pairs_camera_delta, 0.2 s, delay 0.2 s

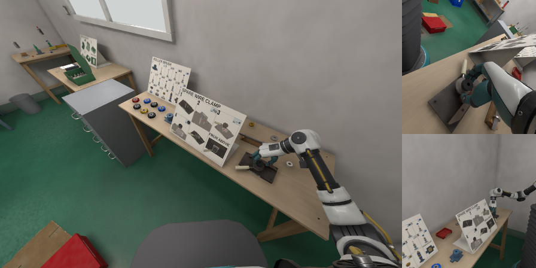R 302 145 666, 0 68 74, -97 -18 16, 39, tips 15 21 124, 24 75 125, 6 74 125, -10 40 66, -21 39 60. Base. Camera 656, 0 -68 -74

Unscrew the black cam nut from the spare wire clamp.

position x=-7 y=-2 z=+1 rotation rx=-0.1 ry=+0.0 rz=-0.1 grip=-4 thumb thumb_x=+0 thumb_y=+0 thumb_z=+0 index index_x=+0 index_y=-7 index_z=+0 middle middle_x=+0 middle_y=-2 middle_z=+0 little little_x=+0 little_y=+0 little_z=+0 | base forward=+0 left=+0 turn_left=+0.0
